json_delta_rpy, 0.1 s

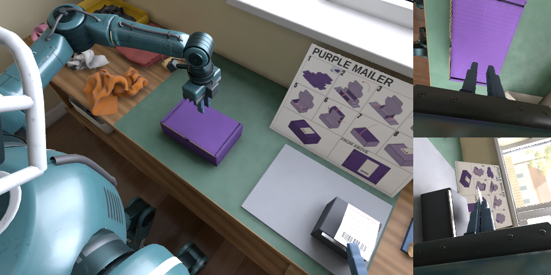R 391 -464 871, 78 63 -1, 1 1 100, 0. L 496 41 885, 1 0 -100, 100 2 1, 18. Base. Camera 147 -280 1480, 38 35 -85, 63 -78 -4

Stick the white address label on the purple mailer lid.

{"right": {"position": {"x": 0.6, "y": 8.1, "z": 0.2}}}
